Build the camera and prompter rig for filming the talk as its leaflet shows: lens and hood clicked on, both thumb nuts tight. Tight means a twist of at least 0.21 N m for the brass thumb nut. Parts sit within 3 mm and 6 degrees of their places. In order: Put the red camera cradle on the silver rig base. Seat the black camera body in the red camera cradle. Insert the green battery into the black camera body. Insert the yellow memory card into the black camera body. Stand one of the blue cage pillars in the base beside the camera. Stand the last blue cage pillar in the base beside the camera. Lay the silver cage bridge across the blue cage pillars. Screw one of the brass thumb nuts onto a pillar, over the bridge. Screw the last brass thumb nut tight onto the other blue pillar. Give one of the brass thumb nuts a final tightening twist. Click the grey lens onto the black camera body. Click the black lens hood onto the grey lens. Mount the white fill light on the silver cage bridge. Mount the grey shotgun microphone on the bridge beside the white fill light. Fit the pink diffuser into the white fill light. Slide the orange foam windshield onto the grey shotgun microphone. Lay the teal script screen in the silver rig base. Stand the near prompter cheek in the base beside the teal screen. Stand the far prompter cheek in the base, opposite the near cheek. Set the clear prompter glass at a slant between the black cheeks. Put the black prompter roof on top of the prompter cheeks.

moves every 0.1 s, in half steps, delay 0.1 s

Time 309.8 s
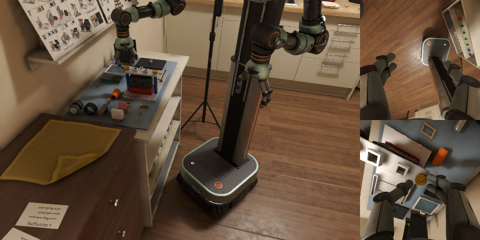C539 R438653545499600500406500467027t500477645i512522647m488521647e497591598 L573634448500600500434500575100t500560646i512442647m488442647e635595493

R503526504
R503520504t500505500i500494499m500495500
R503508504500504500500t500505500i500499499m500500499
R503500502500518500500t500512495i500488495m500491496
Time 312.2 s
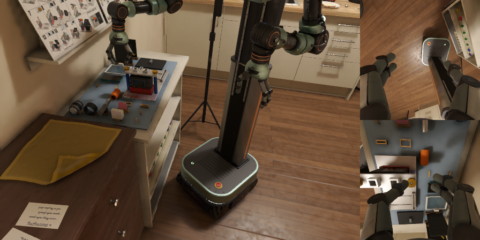C539 R429645540490599491401491511052t500466645i512535647m488533646e493589599 L573634448500600500434500575100t500560646i512442647m488442647e635595493

R440486455475498525500m500503500
R457492462484498516500
R474494474
R489496487
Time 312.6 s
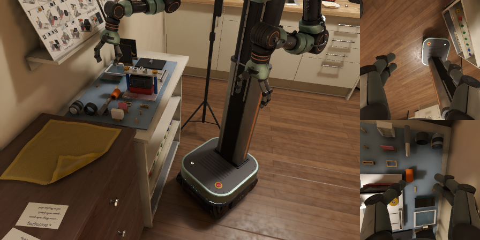C539 R417642531477594476403479511058t500462645i512537647m488537647e491588598 L573633448500600500434500575100t500560646i512442647m488442647e635595493

hold
hold
hold
hold
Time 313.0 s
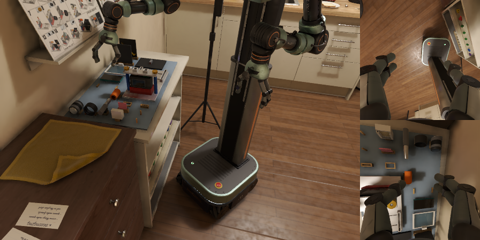C539 R416642530476594476403478511059t500462645i512537647m488537647e490589596 L573634448500600500434500575100t500560646i512442647m488442647e635595493

hold
R503506499e501508498 L503506499e498508499
R503518499e501522498 L502520501e500520500
R502532501e500534500 L502534501e500534500
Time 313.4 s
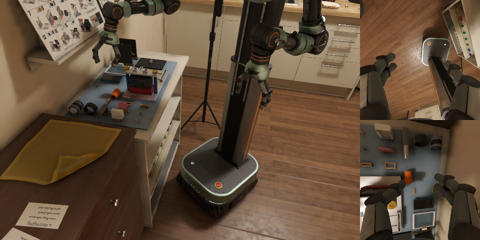C539 R416643530476594476403478511059t500462645i512537647m488537647e490589596 L573635448500600500434500575100t500560646i512442647m488442647e635596493

R502544501e503542499 L502544501e499540502
R502550501e504546497 L502550501e500542504
R503546499e504544497 L502548501e501540503
R503542499e503542499 L503544502e502542501
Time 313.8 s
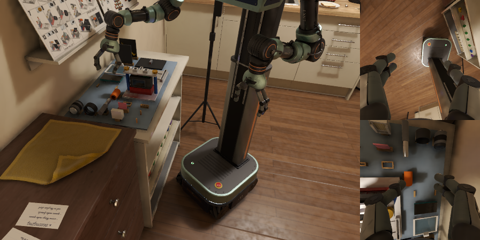C539 R416655530476594476403478511059t500462645i512537647m488537647e491600595 L573646448500600500434500575100t500560646i512442647m488442647e635606494

R502536501e500540500 L504538500e500540500
R503538502e499540502 L503538499e500542500
R502536501e499540502 L502536501e498542499
R502538501e499542502 L502538501e500542500
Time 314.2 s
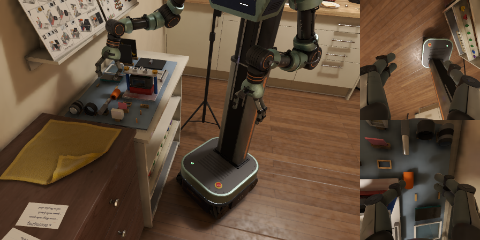C539 R416662530476594476403478511059t500462645i512537647m488537647e490607595 L573654448500600500434500575100t500560646i512442647m488442647e636612494

R502538501e500542500 L502540501e500542500
R502538501e502542501 L502542501e500542500
R502536501e499542502 L502538501e501542498
R502526501e497538505 L503528499e500544496
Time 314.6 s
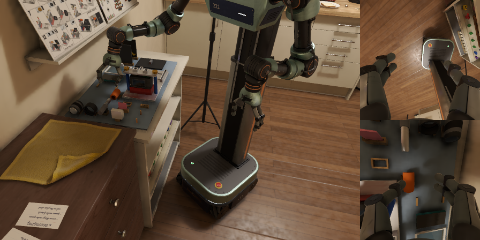C539 R416671530476594476403478511059t500462645i512537647m488537647e490616595 L573663448500600500434500575100t500560646i512442647m488442647e635621494

R503512499e498522503 L503512499e500526496
hold
hold
hold
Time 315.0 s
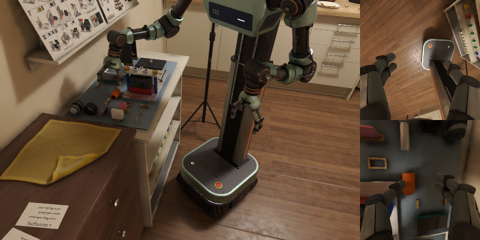C539 R416674529476594476403478511059t500462645i512537647m488537647e490621596 L573665448500600500434500575100t500560646i512442647m488442647e635627493

hold
R487502490498500503500 L502500501
R467506477494500506500
R445510462489500512500
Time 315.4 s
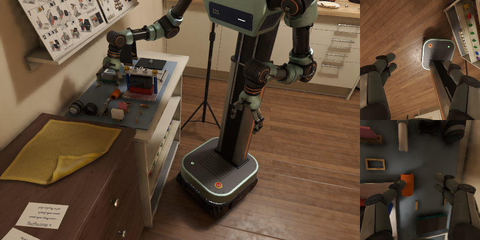C539 R412675527474593474403477512059t500462645i512537647m488537647e489621592 L573665448500600500434500575100t500560646i512442647m488442647e635627493

R429512451484498516500
R423508441481498521500
R422504435479498525500
R427502438481498521500
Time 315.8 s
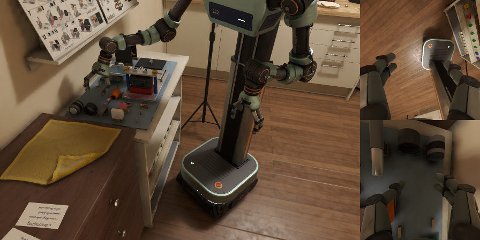C539 R398677517464586464407467514059t500462645i512537647m488537647e486622583 L573665448500600500434500575100t500560646i512442647m488442647e635627493

R436500443483498518500
R452498455489500512500
R468498471495500509500
R486498488
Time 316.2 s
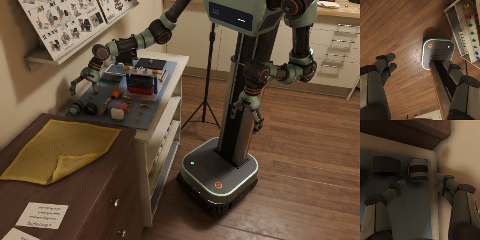C539 R385677505456578455410459517059t500462645i512537647m488537647e480620571 L573665448500600500434500575100t500560646i512442647m488442647e635627494

hold
hold
hold
hold
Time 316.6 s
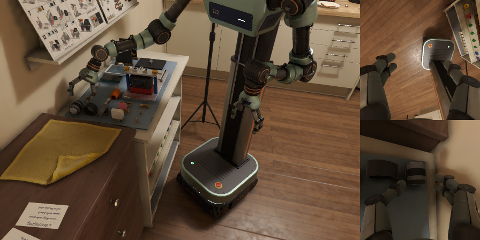C539 R384677504455577455411458516059t500462645i512537647m488537647e479619569 L573665448500600500434500575100t500560646i512442647m488442647e636627494

R499510497497500501500
R497524494
R494528490
R494526490t500504500i500496500m500496500
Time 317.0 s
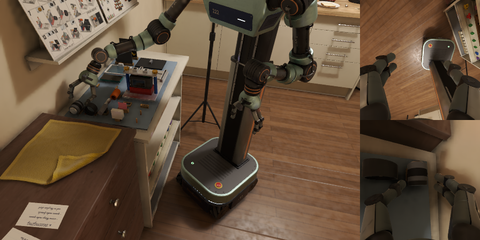C539 R383681504455577454411458517059t500462645i512537647m488537647e479618567 L573665448500600500434500575100t500560646i512442647m488442647e636627493

R495524493t500505500i500495500m500495500
R497520496i500495500m500495500
R498510499t500505500i500495500m500495500
Rt500504500i500495500m500495500
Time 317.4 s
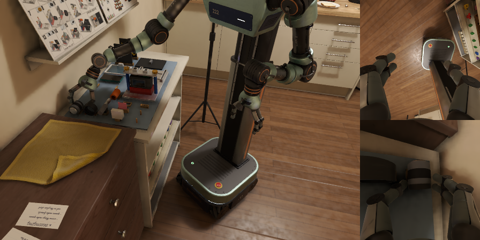C539 R382686502455577454411458517050t500466645i512533647m488533647e477616562 L573666448500600500434500575100t500560646i512442647m488442647e636627493

Rt500499500i500495500m500495500
R504496500t500499500i500498500m500500499
R504488500t500514497i500491498m500491498
R503482502t500528491i500480494m500480494
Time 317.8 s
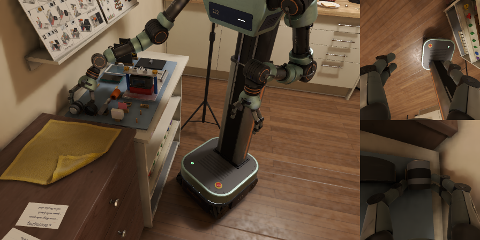C539 R382686502455577454411458517047t500466645i512530647m488530646e476616562 L573665448500600500434500575100t500560646i512442647m488442647e636627494

R502478501t500537485i500472490m500472491
R502482501
R500488500t500535485i500473490m500470490
R502492501
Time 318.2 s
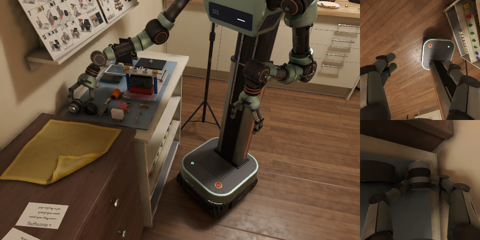C539 R382683502455577454411458517041t500470645i512527646m488529646e477617564 L573665448500600500434500575100t500560646i512442647m488442647e636627494

hold
hold
R506488517500498500500
R514478536498496499500
